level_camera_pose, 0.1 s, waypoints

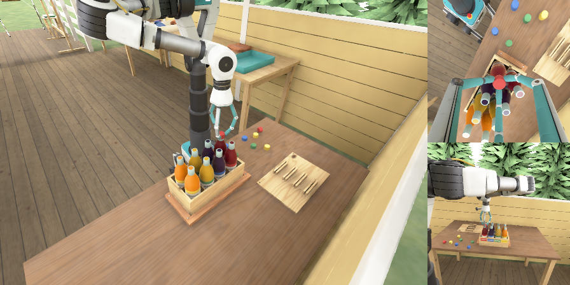R 37 504 637, 2 100 -2, 67 -3 -74, 25, tips 0 -17 198, 17 10 199, -17 10 199. Base. Camera 721, 1 66 76, 100 -2 0
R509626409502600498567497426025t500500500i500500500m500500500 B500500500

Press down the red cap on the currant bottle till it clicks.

R509627409502600498567497426010t500522492i469482485m531482486
